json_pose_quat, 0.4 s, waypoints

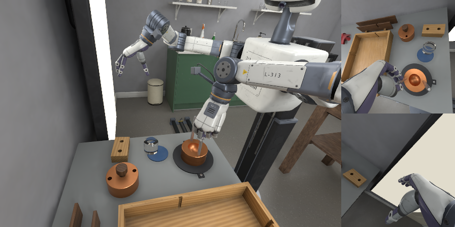R 636 -103 272, 0 0 -100, 100 0 0, 96, tips 15 -12 123, 21 106 124, 4 106 125, -13 107 122, -28 104 102. L 419 205 172, -27 -33 -90, -71 -56 42, 7, tips 16 -37 124, 24 -58 126, 6 -59 125, -10 -40 63, -21 -39 57. Camera 656 618 529, -22 -81 -54, -97 22 7
{"right": {"position": [0.636, -0.103, 0.272], "rotation": [0.000, -0.707, -0.707, 0.000], "gripper": 0.096, "thumb": [0.015, -0.012, 0.123], "index": [0.021, 0.106, 0.124], "middle": [0.004, 0.106, 0.125], "ring": [-0.013, 0.107, 0.122], "little": [-0.028, 0.104, 0.102]}, "left": {"position": [0.419, 0.205, 0.172], "rotation": [0.214, 0.882, -0.417, -0.052], "gripper": 0.007, "thumb": [0.016, -0.037, 0.124], "index": [0.024, -0.058, 0.126], "middle": [0.006, -0.059, 0.125], "ring": [-0.010, -0.040, 0.063], "little": [-0.021, -0.039, 0.057]}}

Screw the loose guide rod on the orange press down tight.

{"right": {"position": [0.636, -0.104, 0.272]}, "left": {"position": [0.419, 0.203, 0.172], "rotation": [0.171, 0.606, -0.764, -0.141], "gripper": 0.000, "thumb": [0.017, -0.053, 0.117], "index": [0.022, -0.049, 0.122], "middle": [0.006, -0.050, 0.121], "ring": [-0.010, -0.040, 0.058], "little": [-0.021, -0.040, 0.054]}}
